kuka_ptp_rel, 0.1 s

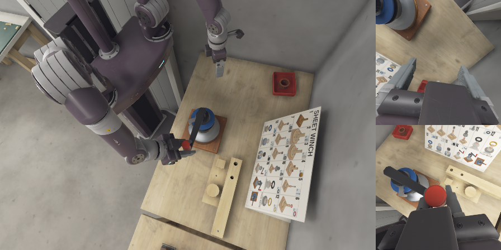R joints 20 14 35 113 -90 -41 25, 440 -168 280, 44 55 -71, 79 -62 1, 31. L joints 2 3 31 118 0 29 -139, 343 197 281, -1 0 -100, -68 74 1, 92. Torso joints 893. Base. Camera 619 -305 1033, -28 26 -92, 84 54 -11

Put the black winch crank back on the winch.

R: PTP_REL {A1 0.13, A2 0.37, A3 0.25, A4 -0.33, A5 0.19, A6 -0.04, A7 -0.42}
R: GRIP(21.4)
L: PTP_REL {A1 -0.03, A2 0.06, A3 -0.01, A4 -0.07, A5 -0.01, A6 0.03, A7 0.04}
